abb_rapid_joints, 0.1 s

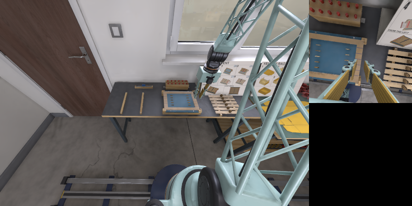R joints 13 32 122 0 26 -13, 643 -147 100, 0 0 -100, -1 -100 0, 30. Torso joints 13. Base. Head 0 50. Camera 56 210 707, 64 0 -77, 0 -100 0
MoveAbsJ [13.4,31.8,121.9,-0.3,26.2,-12.7], vmax, fine, tool0;
g_MoveTo 29.6;
Set_torso [12.6];
Set_base [0.0,0.0,0.0];
Set_head [0.0,50.3];

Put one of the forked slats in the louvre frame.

MoveAbsJ [17.2,32.7,118.5,-0.3,28.9,-16.5], vmax, fine, tool0;
Set_base [-0.1,-0.3,0.0];
